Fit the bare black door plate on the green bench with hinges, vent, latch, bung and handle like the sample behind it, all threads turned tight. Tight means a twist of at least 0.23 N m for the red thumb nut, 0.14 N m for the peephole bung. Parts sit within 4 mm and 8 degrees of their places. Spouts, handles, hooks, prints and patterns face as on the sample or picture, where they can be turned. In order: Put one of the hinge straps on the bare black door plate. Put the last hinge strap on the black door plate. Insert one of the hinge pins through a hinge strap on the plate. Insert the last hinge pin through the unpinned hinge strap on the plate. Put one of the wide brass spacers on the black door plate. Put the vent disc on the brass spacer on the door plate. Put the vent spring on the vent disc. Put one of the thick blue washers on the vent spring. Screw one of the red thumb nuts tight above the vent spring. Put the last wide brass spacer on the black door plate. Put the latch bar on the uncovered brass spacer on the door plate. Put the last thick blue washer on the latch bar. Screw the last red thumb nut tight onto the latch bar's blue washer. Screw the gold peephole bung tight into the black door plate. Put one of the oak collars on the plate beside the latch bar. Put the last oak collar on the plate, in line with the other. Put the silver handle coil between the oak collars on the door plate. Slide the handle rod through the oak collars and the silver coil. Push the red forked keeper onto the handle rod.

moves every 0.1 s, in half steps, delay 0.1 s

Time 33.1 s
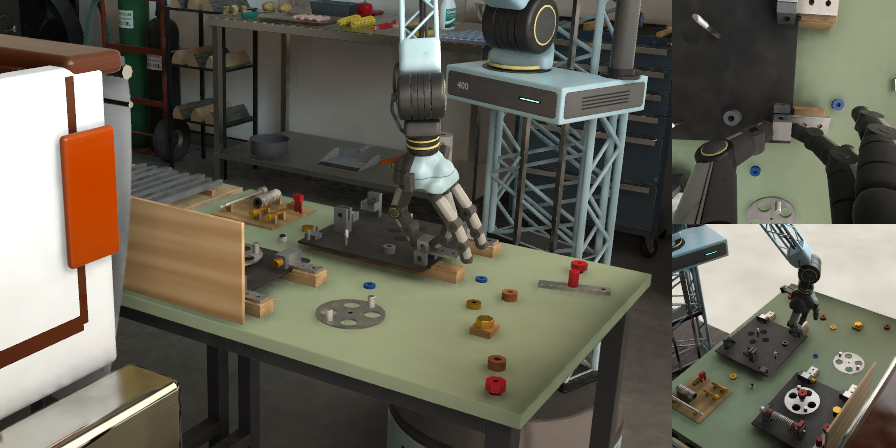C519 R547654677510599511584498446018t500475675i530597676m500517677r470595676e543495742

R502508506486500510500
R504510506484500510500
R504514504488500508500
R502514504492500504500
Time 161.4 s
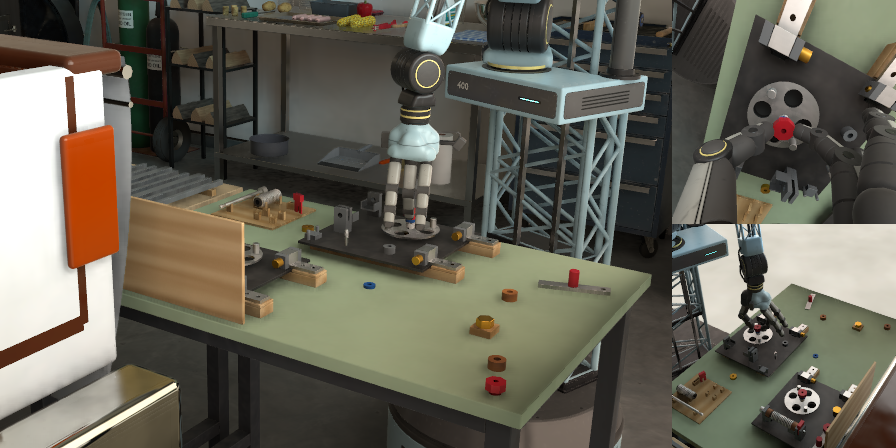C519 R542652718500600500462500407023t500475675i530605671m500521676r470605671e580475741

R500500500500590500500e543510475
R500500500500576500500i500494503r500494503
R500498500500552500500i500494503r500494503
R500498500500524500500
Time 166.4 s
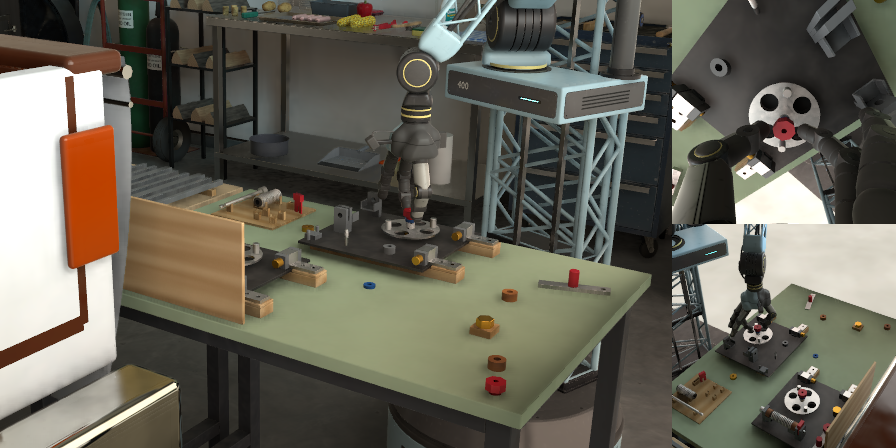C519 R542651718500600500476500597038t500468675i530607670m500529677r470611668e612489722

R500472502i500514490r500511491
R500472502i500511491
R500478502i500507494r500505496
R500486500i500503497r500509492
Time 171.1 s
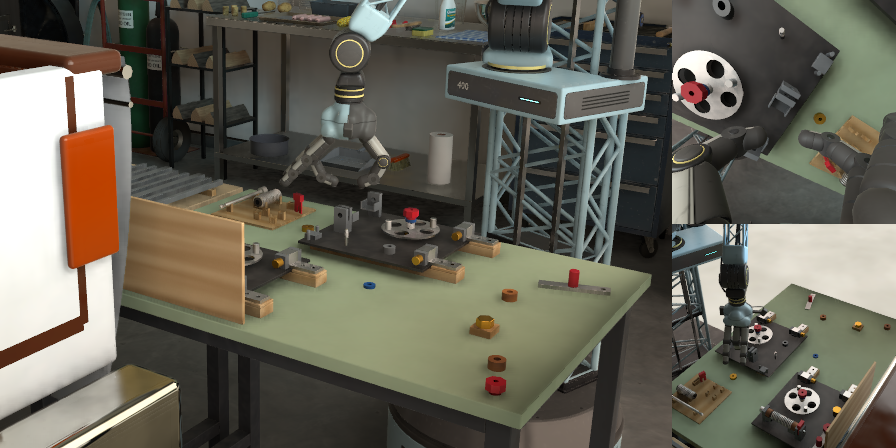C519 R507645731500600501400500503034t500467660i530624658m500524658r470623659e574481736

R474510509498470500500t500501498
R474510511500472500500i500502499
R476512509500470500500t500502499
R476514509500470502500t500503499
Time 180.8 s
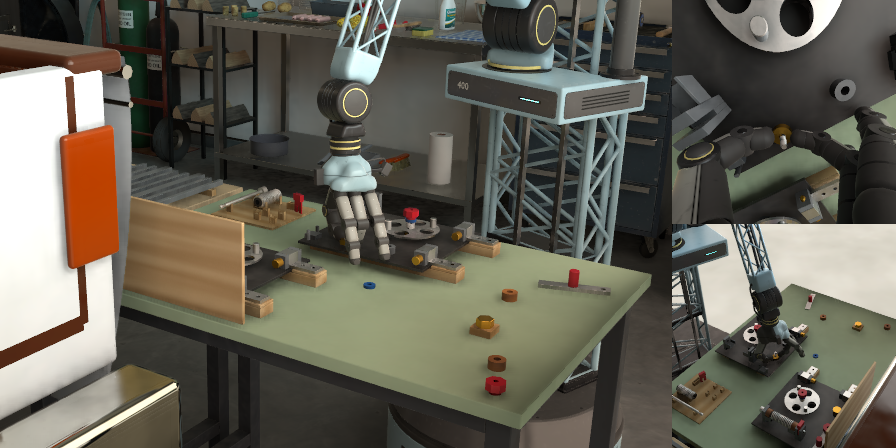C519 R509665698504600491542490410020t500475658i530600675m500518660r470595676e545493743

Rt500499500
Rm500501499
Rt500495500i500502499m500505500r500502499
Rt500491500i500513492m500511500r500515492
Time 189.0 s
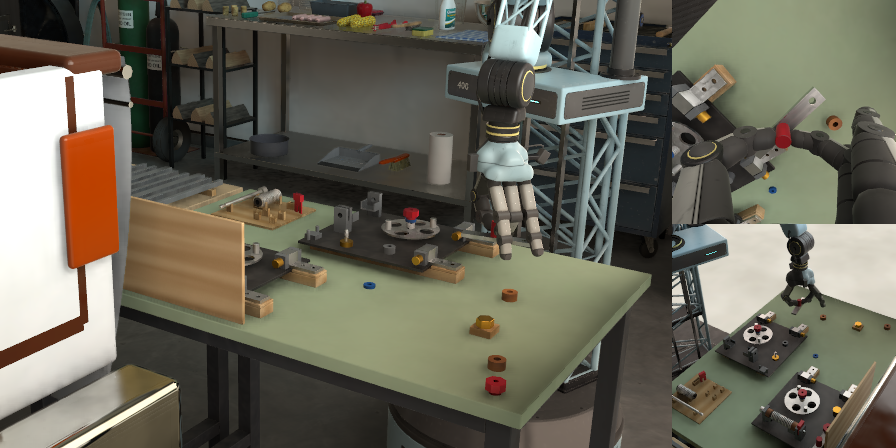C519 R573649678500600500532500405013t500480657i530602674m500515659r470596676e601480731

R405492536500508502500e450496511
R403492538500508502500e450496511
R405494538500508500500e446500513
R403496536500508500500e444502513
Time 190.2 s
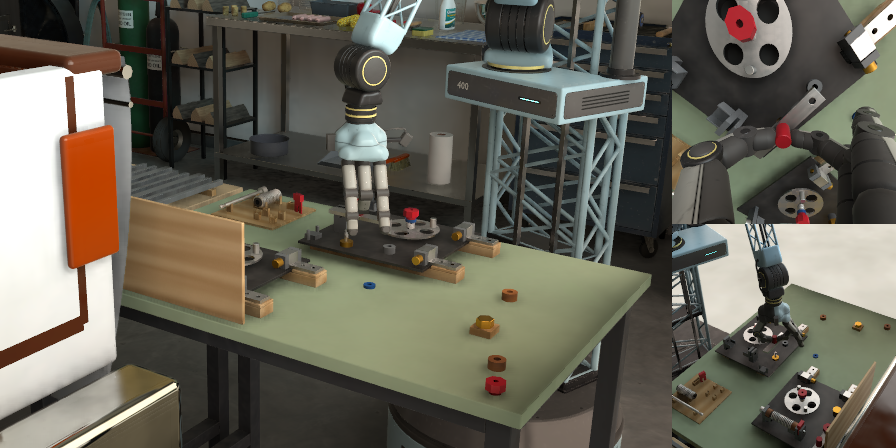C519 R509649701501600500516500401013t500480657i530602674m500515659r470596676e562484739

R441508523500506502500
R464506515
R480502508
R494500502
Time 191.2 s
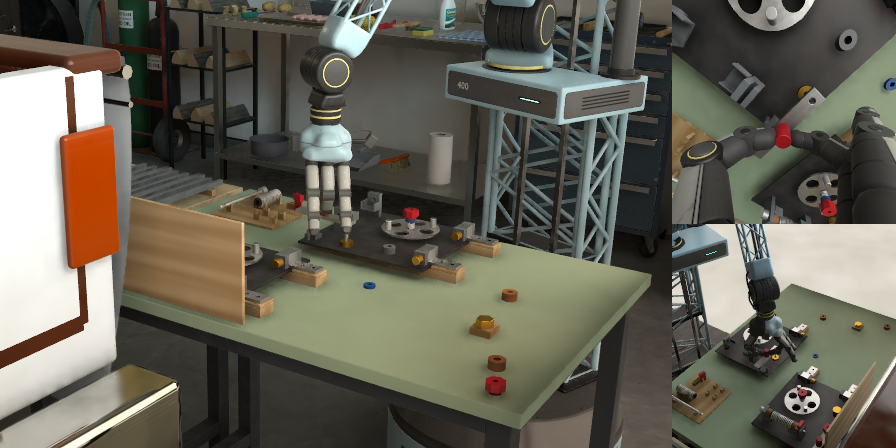C519 R498651706500600500513500401013t500480657i530602674m500515659r470596676e557487740

R498506500
R498510502496500500500
R498512500t500508497m500487493r500499500
R500516500498498500500
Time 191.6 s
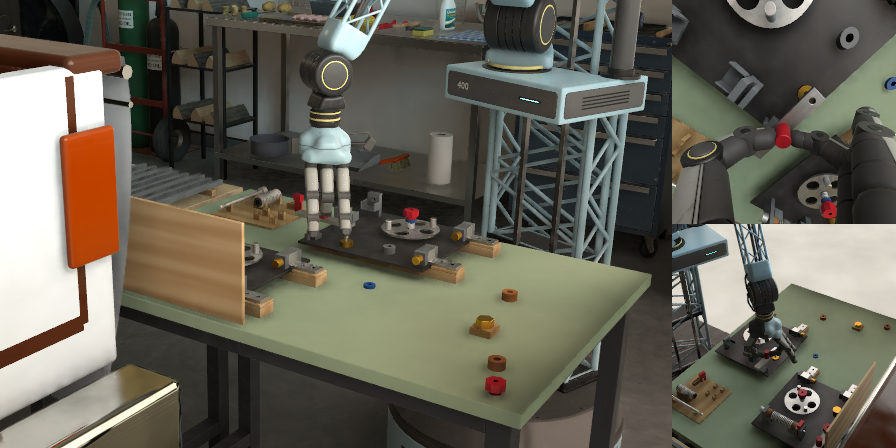C519 R497653706500600498513498401013t500480657i530602674m500515659r470595676e554487741

R500520500
R500522502498500500500
R498524502
R500520500
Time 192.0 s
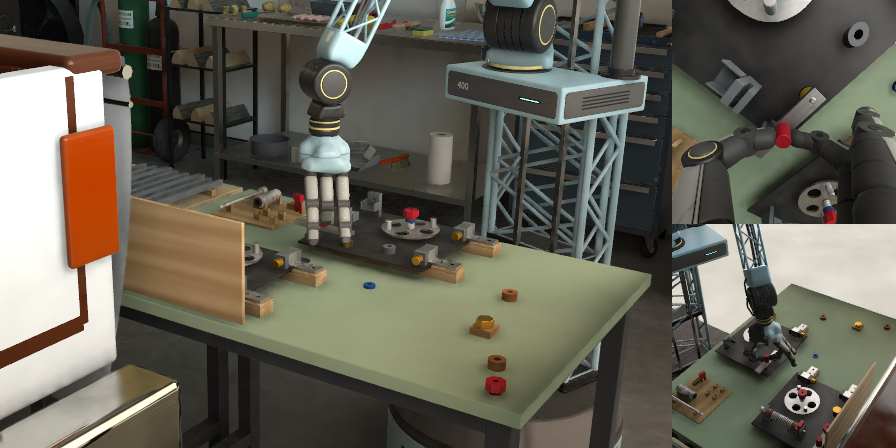C519 R497658706500600497514497401012t500480657i530602674m500516659r470594676e551490740

R502514498
R500506500
hold
hold
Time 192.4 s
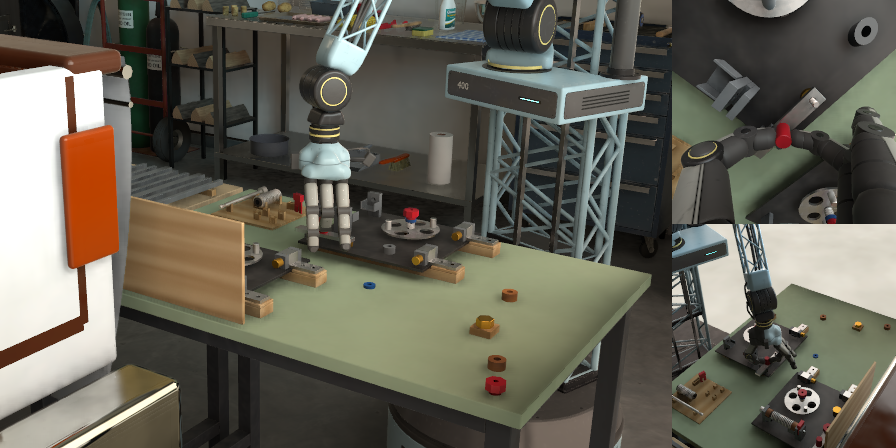C519 R497660706500600497514497401012t500480657i530602674m500516659r470594676e550492739

hold
Rt500504498i500503498m500493496
Rt500501500i500501500m500499500
Rt500499500m500501500
hold
R500502500t500499500
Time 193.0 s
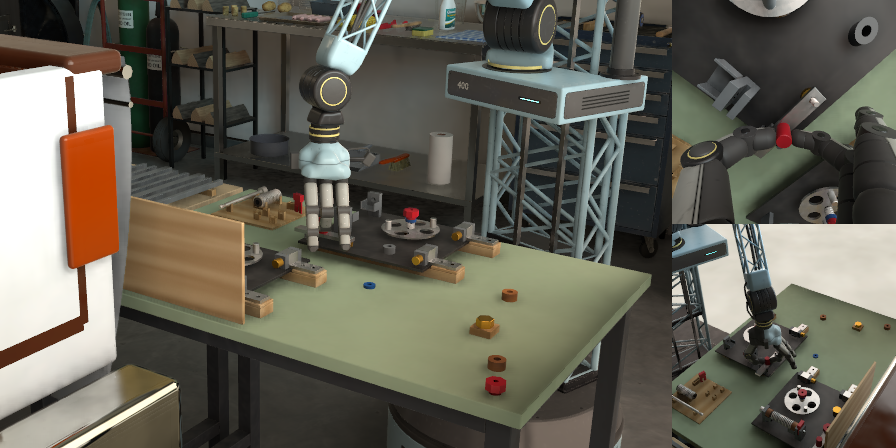C519 R497660706500600497514497401016t500479657i530602674m500518660r470594676e550491740

Rt500498500m500501500r500502499
Rt500494500i500505497m500506500r500507497
Rt500492501i500513491m500509500r500517491
Rt500494500i500515489m500507500r500519489
Rt500498500i500510493m500503500r500519487
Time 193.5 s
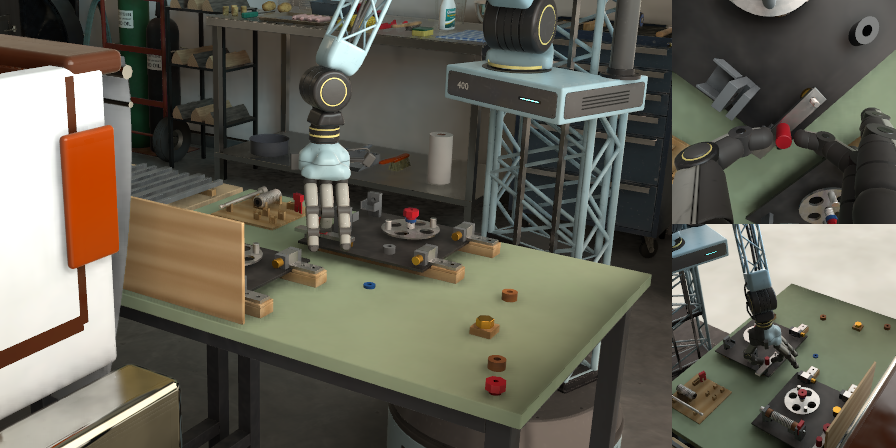C519 R497660706500600497514497401029t500472658i530612667m500525660r470609669e550492740

Rt500501500i500511491r500513490
Ri500508493r500510492
R500494500i500506495
R502482498r500503497
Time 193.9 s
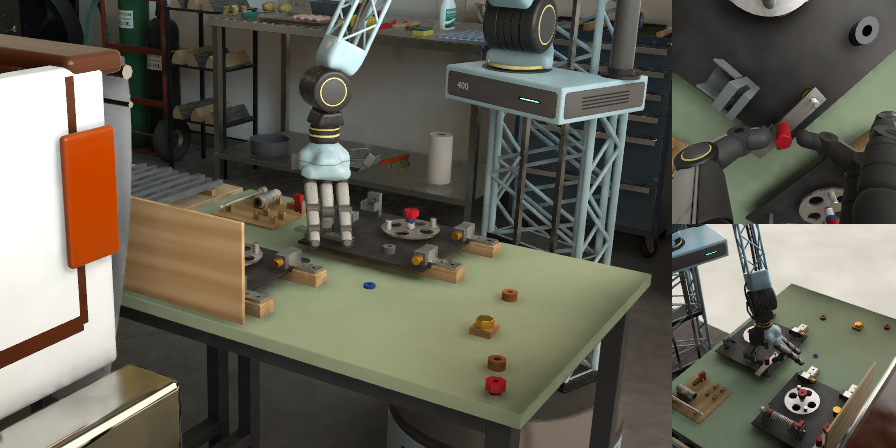C519 R497659706500600497514497401029t500473658i530620661m500525660r470624658e550491740

R506472488500504500500r500501499
R515466470502508500500i500504497
R525470449502512500500t500498500m500501500
R534478427502516500500e557506459
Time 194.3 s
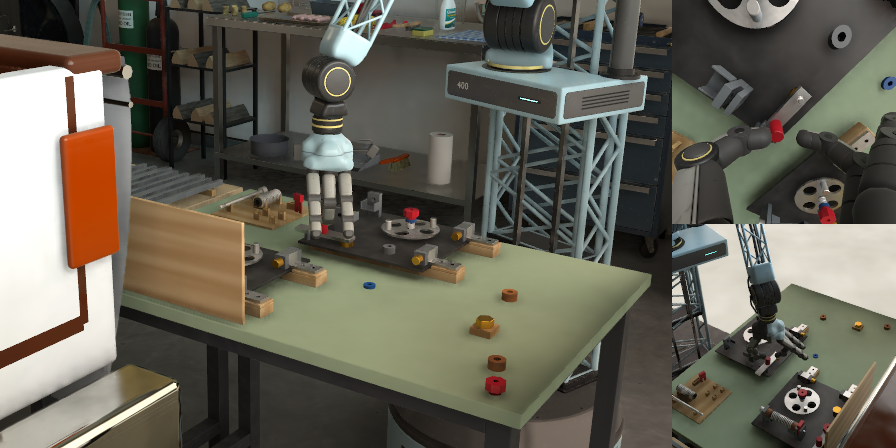C519 R500653701500600497508497400035t500467660i530624658m500525660r470625657e557489738

R544490407502518498500i500501499e561518447
R545500393500518500500t500510496e559528443
R544510407502520500500t500504499
R542514411502520500500
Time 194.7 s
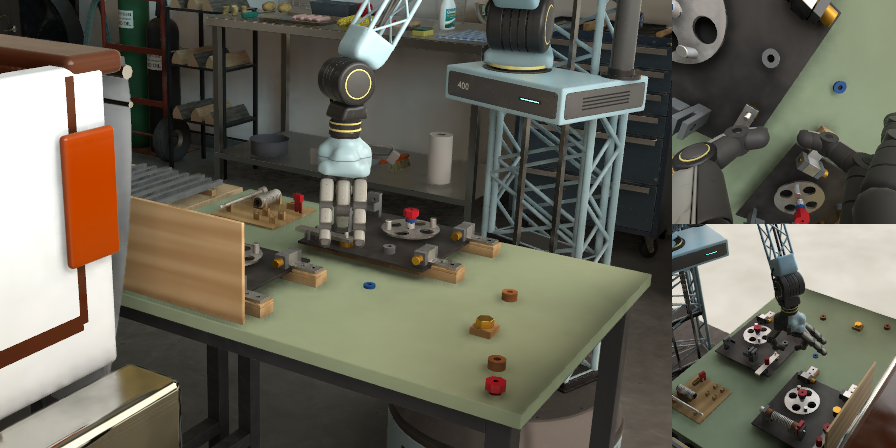C519 R509653680500600499493499400032t500471657i530625657m500526660r470625657e569494726

R540526413500520500500
R538538419500520500500
R529542437500518500500
R523540455500514500500
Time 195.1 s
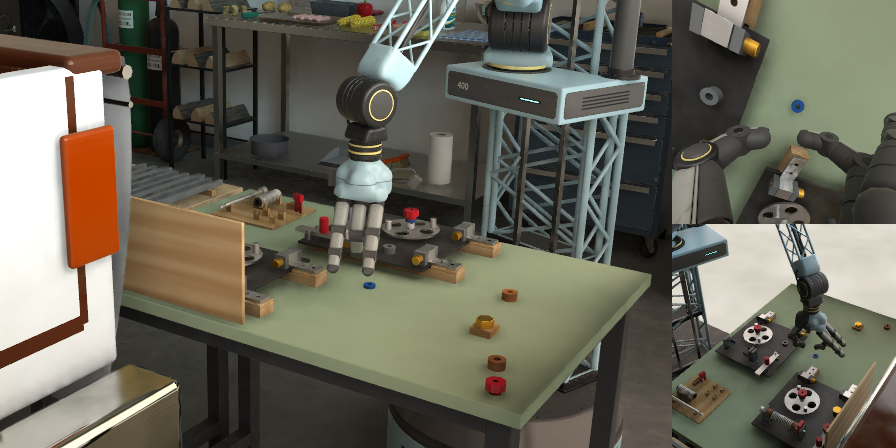C519 R518660663500600500478500402031t500472658i530625657m500526660r470625657e577505716

R513528472
R506512488498502500500
hold
hold
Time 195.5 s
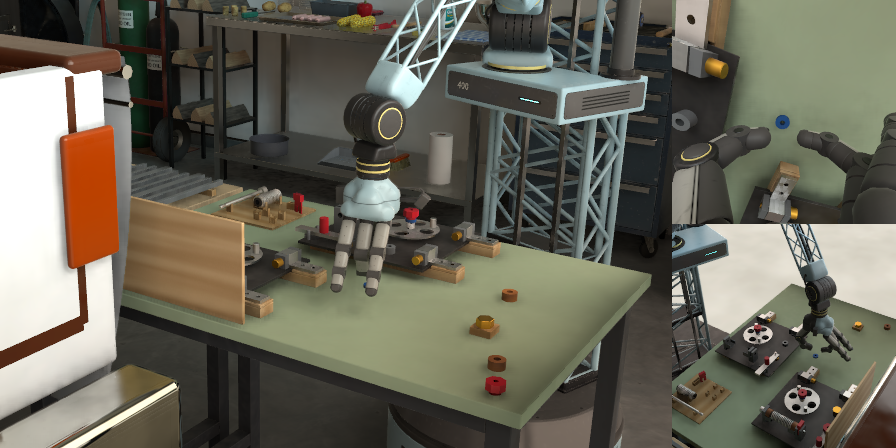C519 R520664660500600500475500403031t500472658i530625657m500526660r470625657e578509713

hold
hold
R500506502
R500516502
R500524500e502518488
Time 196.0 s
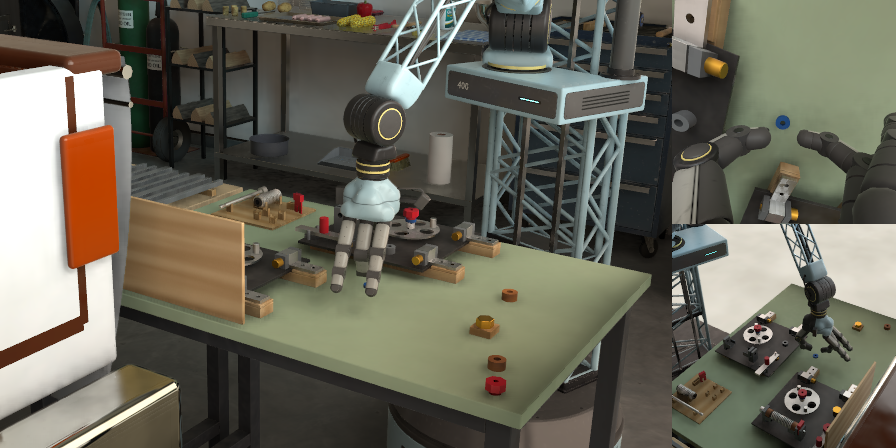C519 R519666660500600500475500403031t500472658i530625657m500526660r470625657e577510713

R500528500e500522488
R502526500
R500524502
R500516500
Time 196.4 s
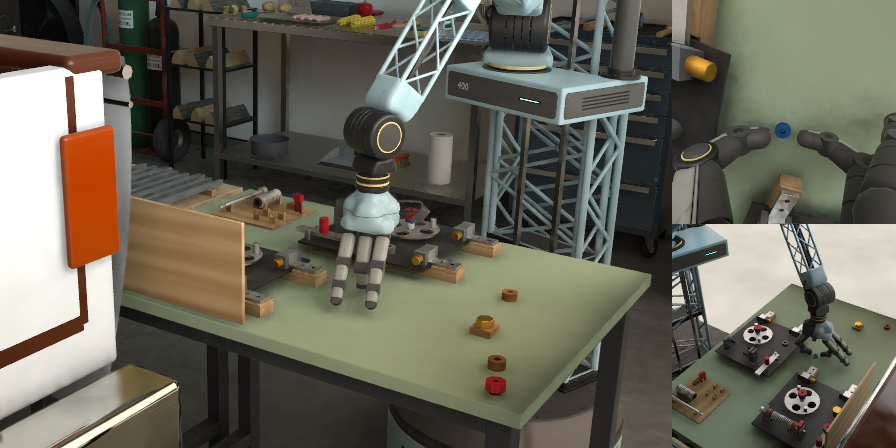C519 R520671660500600500475500403031t500472658i530625657m500526660r470625657e576514711

R500510500
hold
Rm500499500
Rt500503500m500496500
hold
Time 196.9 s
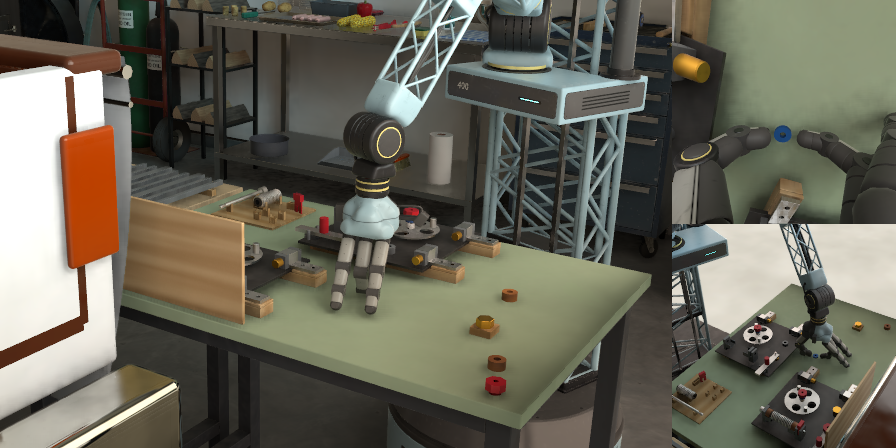C519 R520672660500600500475500403030t500472658i530625657m500526659r470625657e576515710

R500502500t500504500m500496500
Rm500496501
Rt500503501m500496501
Rt500503501m500496501
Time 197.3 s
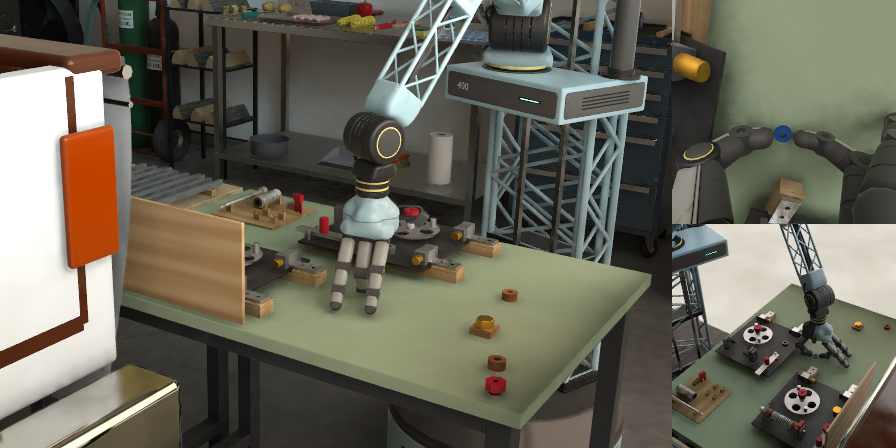C519 R520672660500600500475500403022t500475657i530625657m500521660r470625657e576515710

Rt500504500m500495500
Rt500504500m500495500
Rt500499500m500499500
Rt500501499i500497503m500497498r500497502
Ri500493506r500493506
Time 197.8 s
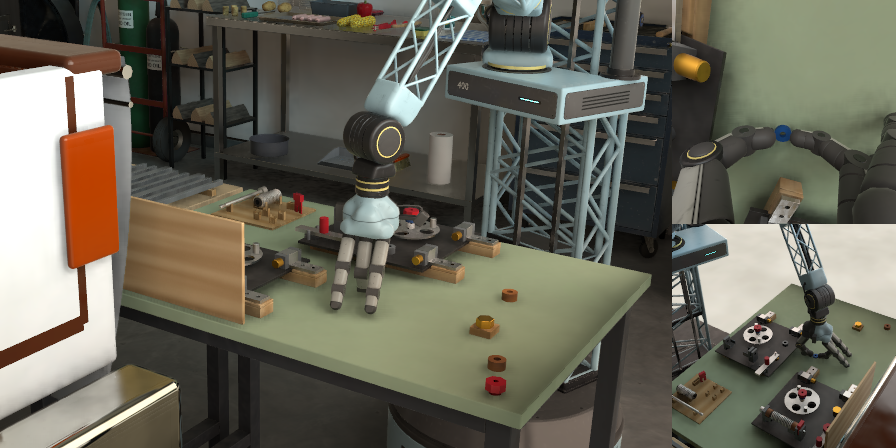C519 R520672660500600500475500403017t500477658i530625657m500517660r470624657e576515710

Rt500502499i500493506m500496498r500493506
Ri500493506m500496499r500492506
Ri500492506r500492506
hold
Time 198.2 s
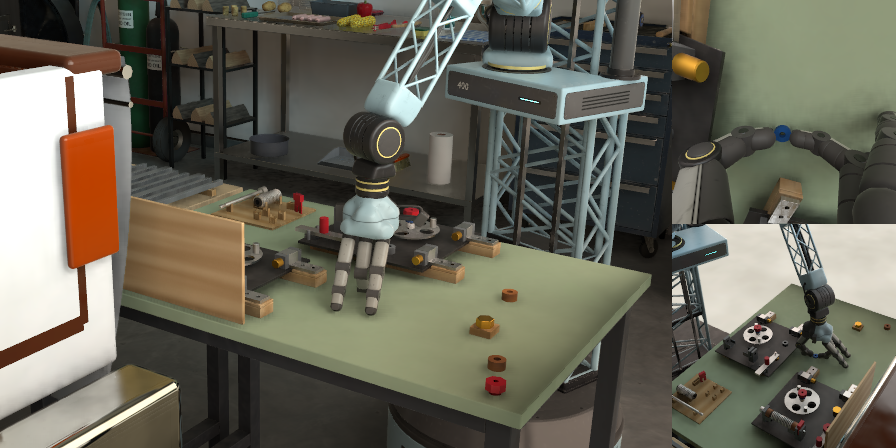C519 R519672660500600499475499403016t500477658i530620662m500517660r470619662e576514711

Rt500503499i500495504r500492506
Ri500493505
R502498504
R502492504i500495503m500496498r500492506
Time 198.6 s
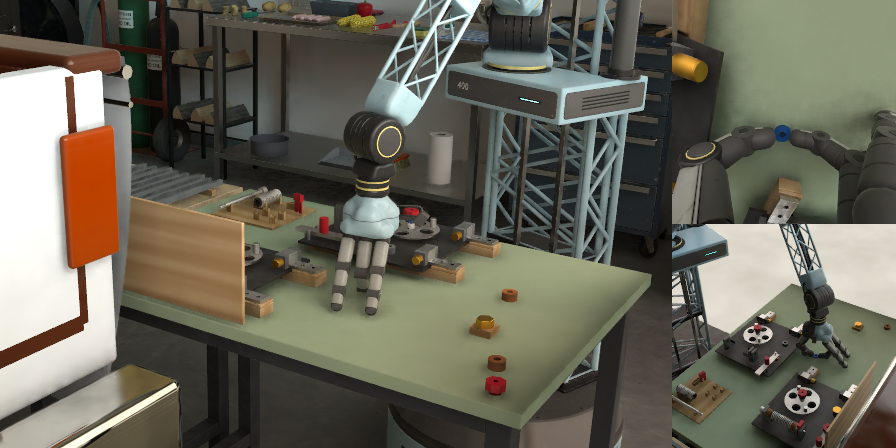C519 R519672659500600499475499403015t500478658i530616664m500517660r470616664e576514711

R500480506i500494504m500496498r500492505
R500464508i500494504r500494504
R496448518i500493504r500496502
R491438534i500495503r500497502
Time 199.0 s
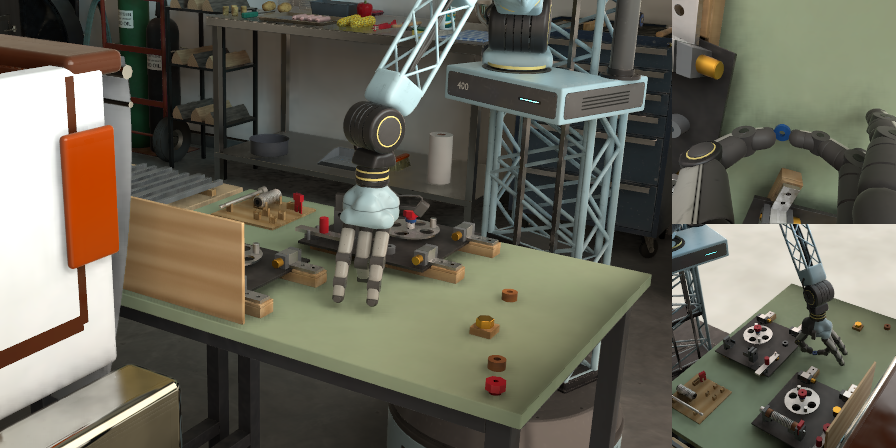C519 R519665661500600499475499403015t500478658i530609669m500516660r470608670e577508714

R485440556
R480446574e497442540
R476462587
R476478593
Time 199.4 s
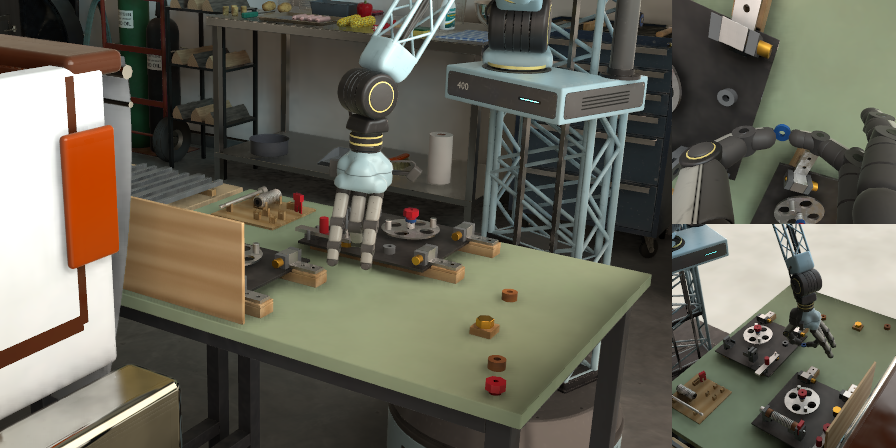C519 R515653676500600499475499403015t500478658i530606671m500516660r470606671e576496723

R476492593
R476502587
R482510570
R487512550
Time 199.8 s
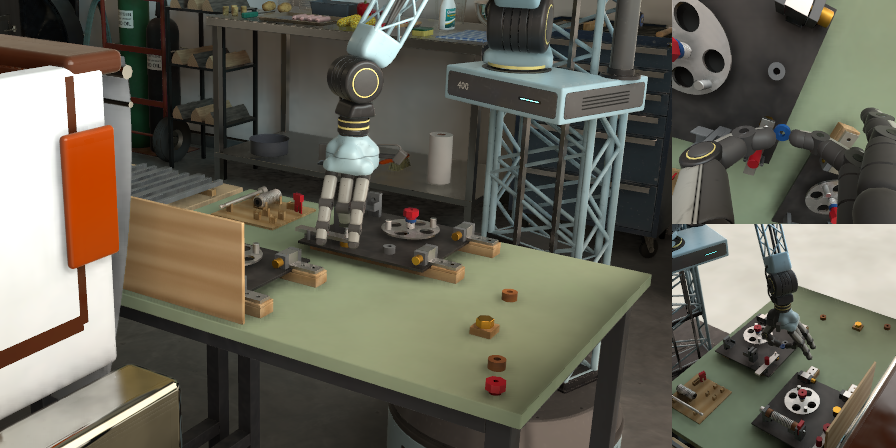C519 R510653695500600499475499403015t500478658i530606671m500516660r470606671e568489731

R493508528
R498504512
hold
R500500500
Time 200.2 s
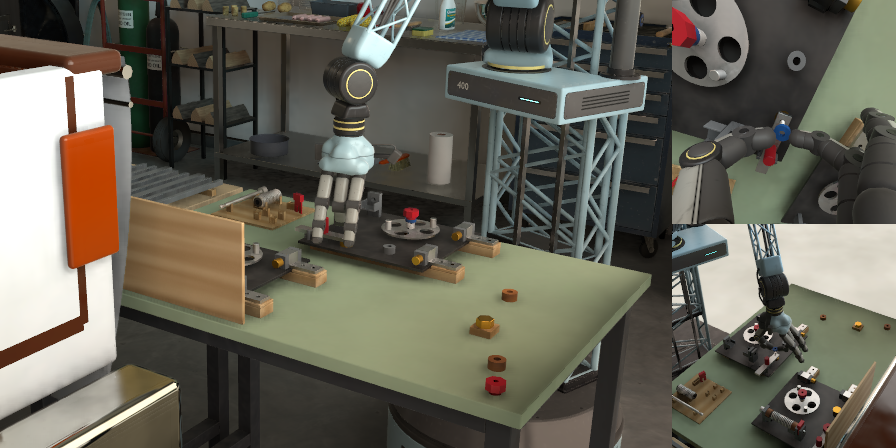C519 R509654699500600500475500403015t500478658i530606671m500516660r470606671e566489732

hold
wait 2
R500502500
R498506500
R498510500
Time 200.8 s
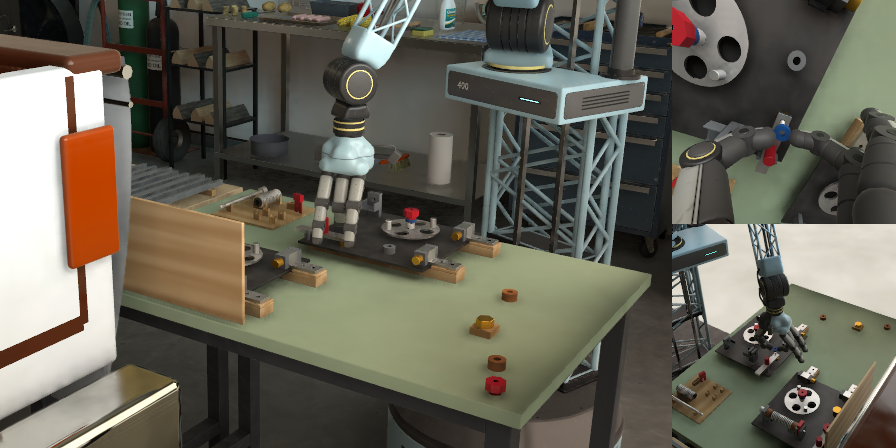C519 R509655699500600500475500403015t500478658i530606671m500516660r470606671e566490732

R498512502
R500512502e500510490
R500514500e500510490
R500516498
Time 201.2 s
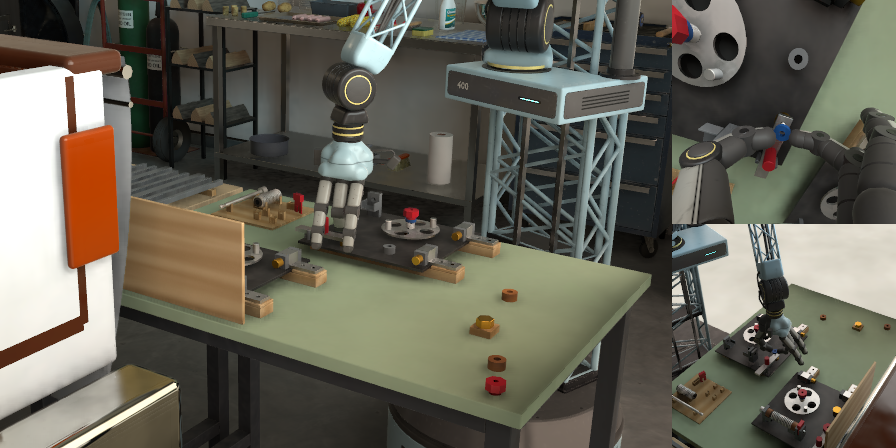C519 R509658699500600500475500403015t500478658i530606671m500516660r470606671e565492730

R498518500
R500516502
R500512500
hold
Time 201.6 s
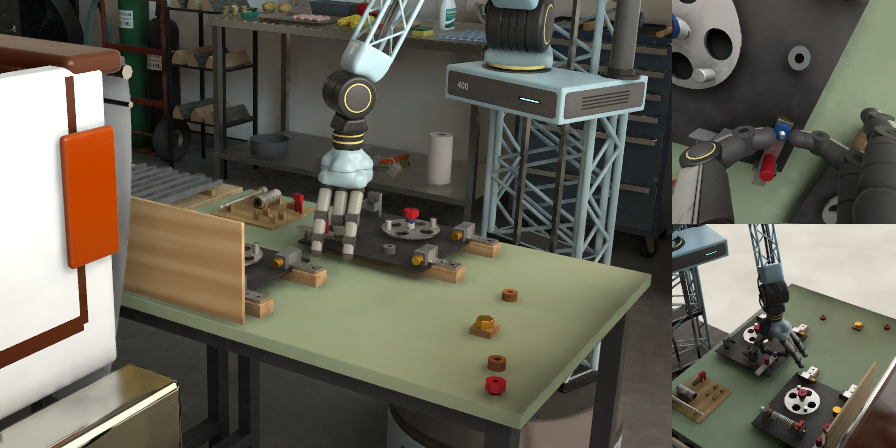C519 R509661699500600500475500403015t500478658i530606671m500516660r470606671e564494729

hold
hold
Rt500501499m500498499
Rt500500499m500499500
Rt500499500m500501500
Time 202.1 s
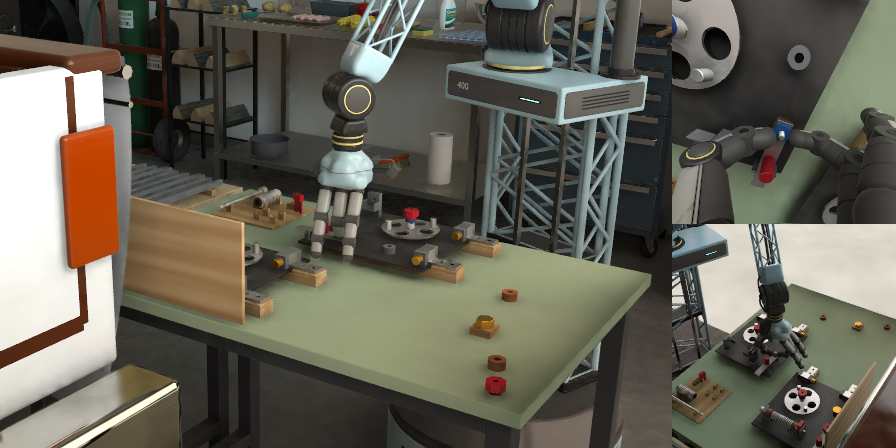C519 R509661699500600500475500403015t500478658i530606671m500516660r470606671e564494729

Rt500499500
Rt500499500m500502500
Rt500498500i500502499m500503500r500502499
Rt500495500i500510493m500507500r500510493
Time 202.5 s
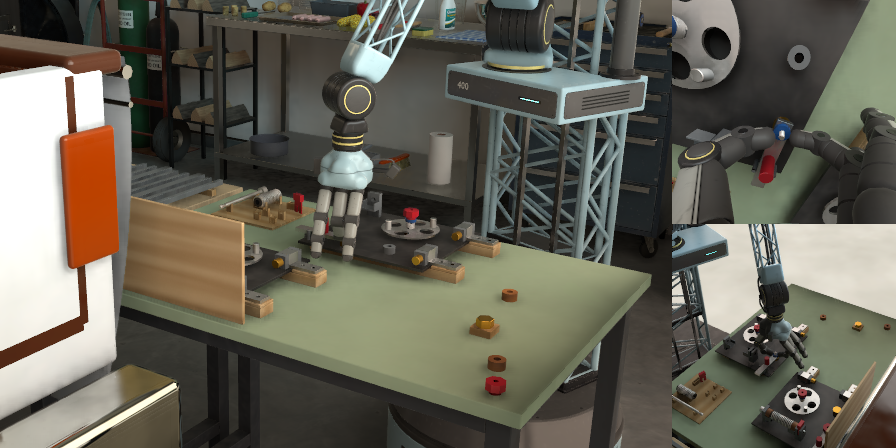C519 R509661699500600500475500403018t500477658i530606671m500518660r470606671e564494729

Rt500494500i500514490m500508500r500514490
Rt500496500i500514490r500514490
Ri500510492r500510492
Rr500506495
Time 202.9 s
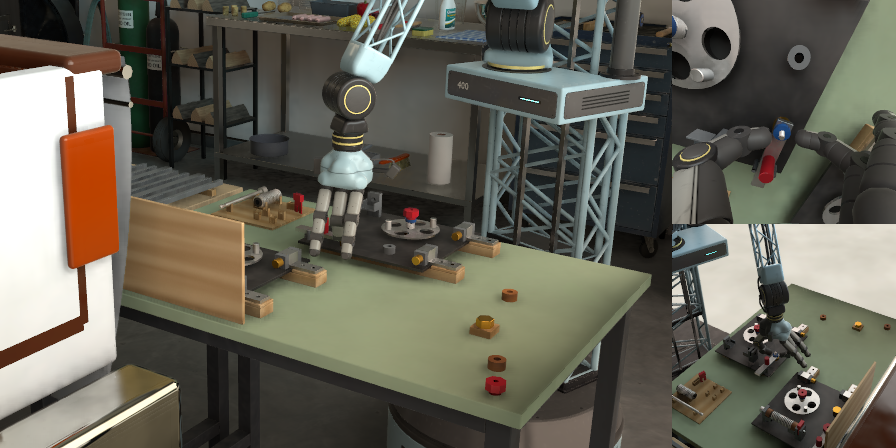C519 R509661699500600500475500403030t500472657i530621660m500525660r470621661e564494729

Ri500503497
R500496502r500504496
R500488502r500503497
R500476500r500503497
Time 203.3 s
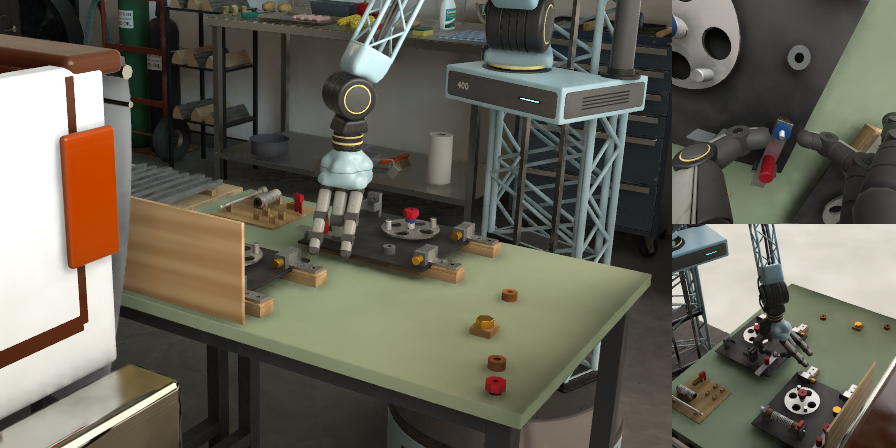C519 R509661699500600500475500403031t500471657i530624657m500526660r470622659e564493729

R500464500r500504496
R500452500r500504496
R500444500
R502446500
